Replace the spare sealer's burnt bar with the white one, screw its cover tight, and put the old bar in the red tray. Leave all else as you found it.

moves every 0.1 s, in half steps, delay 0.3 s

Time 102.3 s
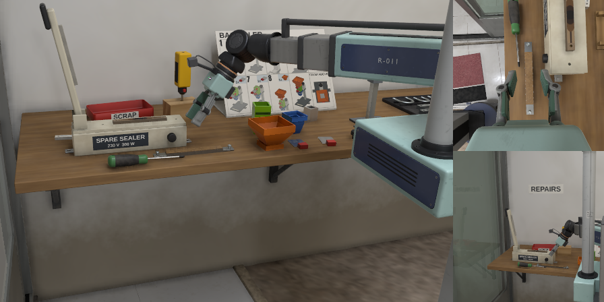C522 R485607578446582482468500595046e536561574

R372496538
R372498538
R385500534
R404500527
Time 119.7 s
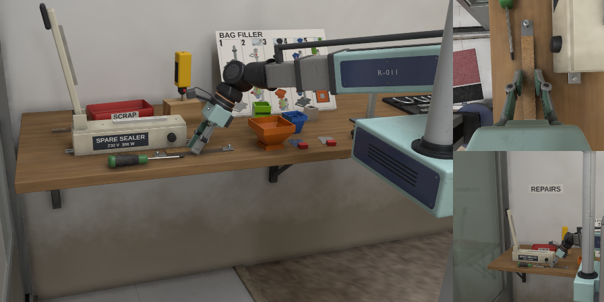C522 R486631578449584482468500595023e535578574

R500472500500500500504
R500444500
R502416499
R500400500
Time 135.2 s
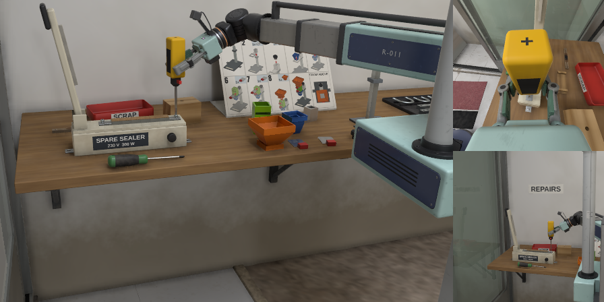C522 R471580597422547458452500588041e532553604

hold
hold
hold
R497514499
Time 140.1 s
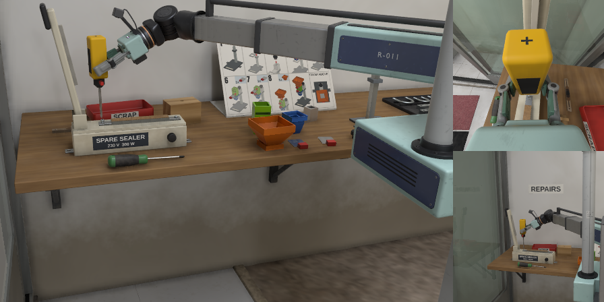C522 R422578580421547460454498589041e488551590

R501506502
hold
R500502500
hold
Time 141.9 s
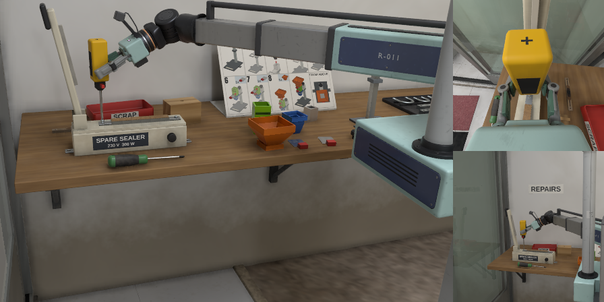C522 R422580580421547460454498589041e488553590

hold
hold
hold
R497512499
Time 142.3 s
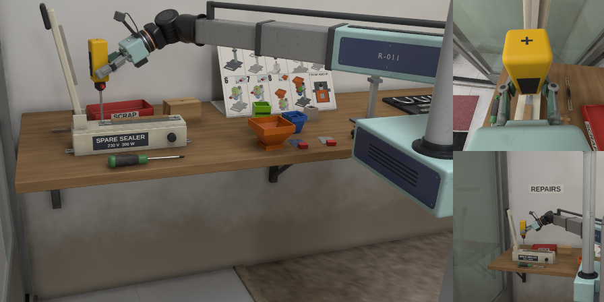C522 R422580580421547460454498589041e488553590

hold
hold
hold
R498514501
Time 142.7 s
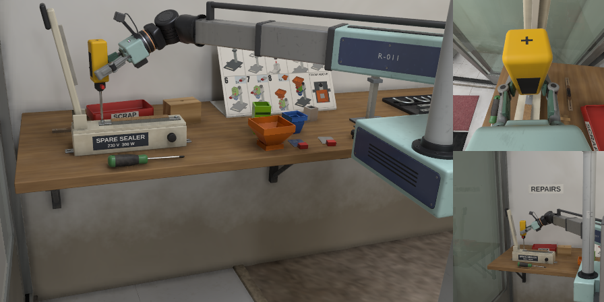C522 R422580580421547460454498589041e488554590

hold
hold
hold
R497514499
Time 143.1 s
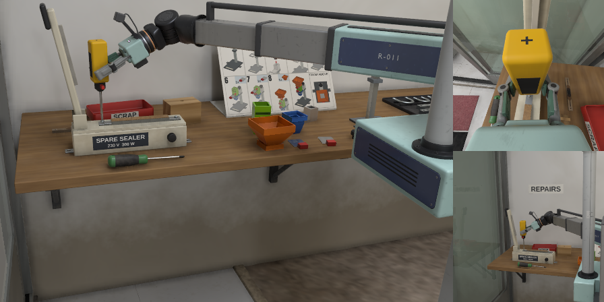C522 R422581580421547460454498589041e488554590

hold
hold
hold
R497514499
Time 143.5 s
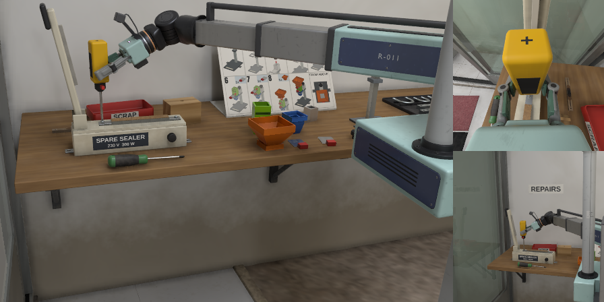C522 R422581580421547460454498589041e488554590

hold
hold
hold
hold
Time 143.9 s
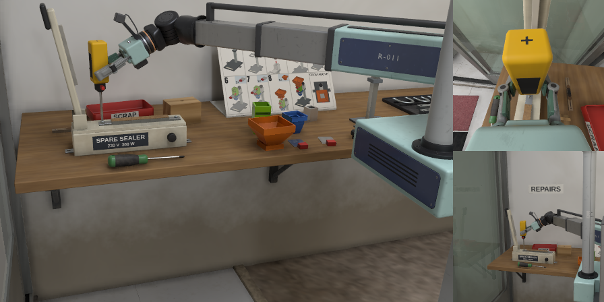C522 R422581580421547460454498589041e488554590

hold
hold
hold
hold
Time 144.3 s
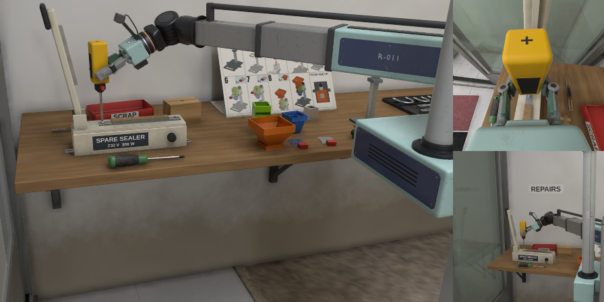C522 R422581580421547460454498589041e488554590

hold
hold
hold
R498510501
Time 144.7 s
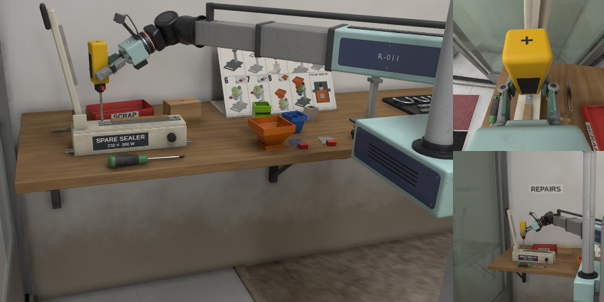C522 R422581580421547460453498588041e488554590

R498504501
R498496501
R498488501
R502478504
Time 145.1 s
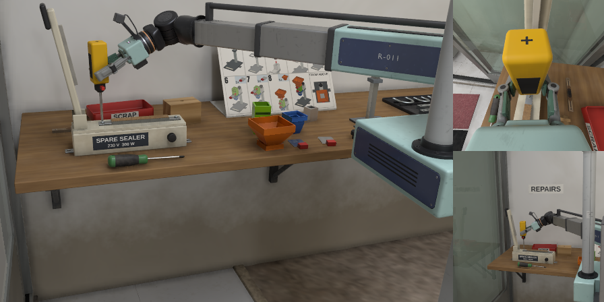C522 R422581580422547459453498588041e488554591

R515468522
R536458547500504500500
R560458577
R577484594502502499500
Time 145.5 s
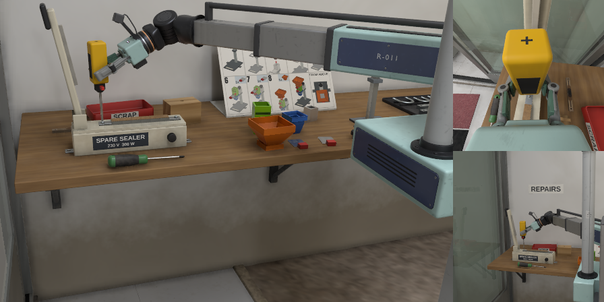C522 R422581580422548459453499588041e488554590

R577502603
R583500606
R583500606500502500500
R581500605
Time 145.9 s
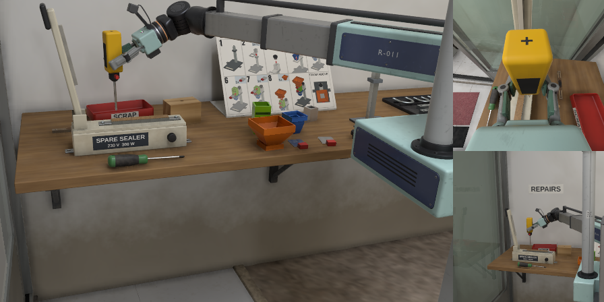C522 R431576593421548461455498589041e495549599

R581500605
R582500607501502502500
R582500607
R583500606
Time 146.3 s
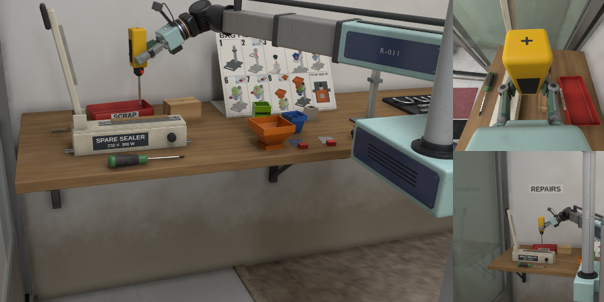C522 R445576611421547461455499590041e507549614

R581500605500502500500
R579502602
R566504584
R549504563
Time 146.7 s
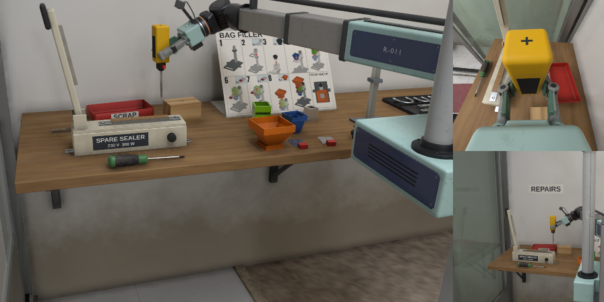C522 R459576630420547462456498590041e519550630

R526504534
R512502514
R504500503
hold
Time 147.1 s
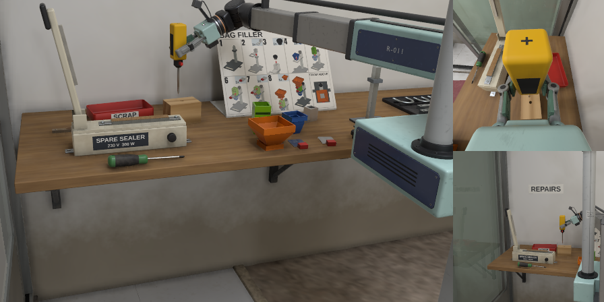C522 R469577643420547463457498590041e529550644

hold
R505502502498500501500
R511506504
R511512504
R506516504
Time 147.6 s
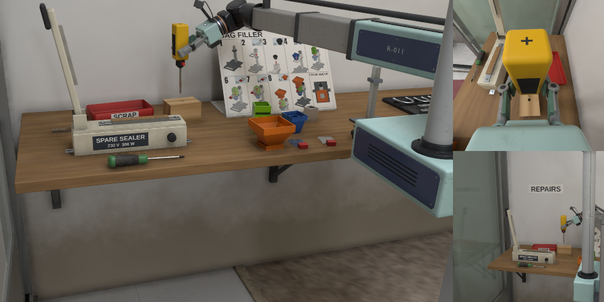C522 R470577644420547463457498590041e530551645

R503518501
R500518500
R500518500
R500518500
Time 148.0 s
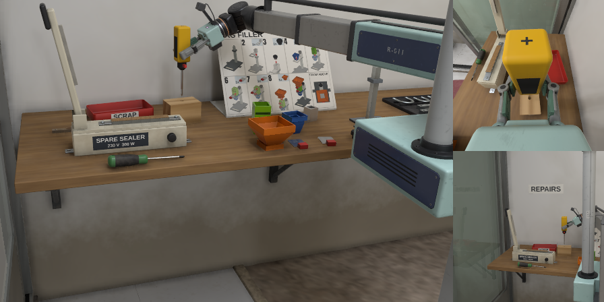C522 R472580645420547462457499590041e532553646

R500518500
R502518499
R502512499
hold
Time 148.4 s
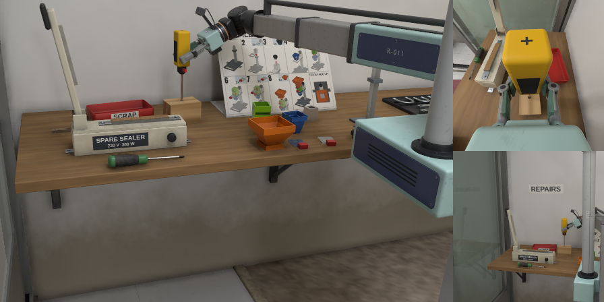C522 R471583645420547462457499590041e531556646

hold
hold
R500514500
R500530500
